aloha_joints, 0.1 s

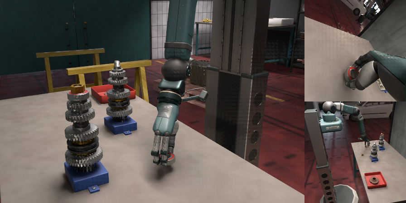R joints -31 95 68 -20 0, 555 321 818, 1 0 -100, 85 52 1, 42, tips 15 18 124, 22 75 125, 4 75 126. Torso joints 936. Base. Camera 983 873 1201, -54 -78 -31, -82 58 -2
[-0.549, 1.654, 1.191, -0.356, -0.001, 0.44, 0.015, 0.018, 0.124, 0.022, 0.075, 0.125, 0.004, 0.075, 0.126, 0.936, 0.000, 0.000, 0.000]

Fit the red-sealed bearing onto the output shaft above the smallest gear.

[-0.531, 1.520, 1.360, -0.382, -0.001, 0.28, 0.016, 0.037, 0.121, 0.021, 0.063, 0.123, 0.004, 0.067, 0.124, 0.936, 0.000, 0.000, 0.000]
